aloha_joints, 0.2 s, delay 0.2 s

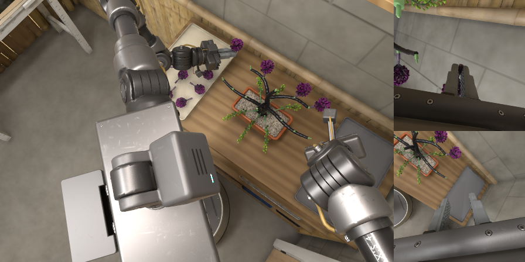R joints 133 10 -102 120 -60 1 114, 479 8 1293, 47 28 -84, 88 -6 48, 36. L joints -25 79 -47 120 59 -13 60, 403 489 1001, 97 -2 -24, 0 99 -11, 7. Torso joints 859. Base. Camera 136 -67 1983, 4 28 -96, 96 -27 -4
[-0.428, 1.374, -0.823, 2.090, 1.033, -0.221, 1.044, 0.06, 2.323, 0.177, -1.776, 2.099, -1.048, 0.023, 1.994, 0.33, 0.859, 0.000, 0.000, 0.000]

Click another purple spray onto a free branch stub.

[-0.328, 1.063, -0.774, 2.192, 1.164, -0.267, 0.829, 0.00, 2.323, 0.177, -1.776, 2.099, -1.048, 0.023, 1.993, 0.33, 0.859, 0.000, 0.000, 0.000]
